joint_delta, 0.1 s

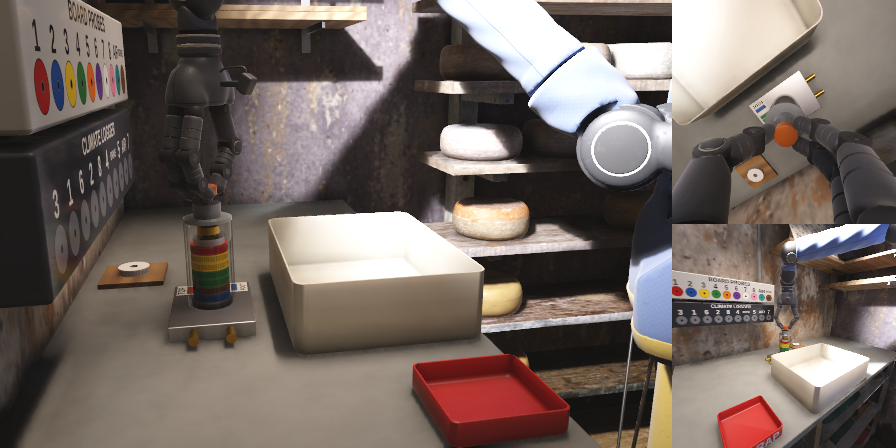R joints 2 134 -12 103 -70 41 99, 525 -729 1065, -1 0 -100, 100 9 -1, 21, tips 0 -22 176, 15 20 178, -15 22 178. Torso joints 498. Base. Camera 1162 -108 1222, -82 -52 -24, -53 85 -1

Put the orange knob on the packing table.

R494522479504537514257485t500511496i500493498m500491497 B500500500
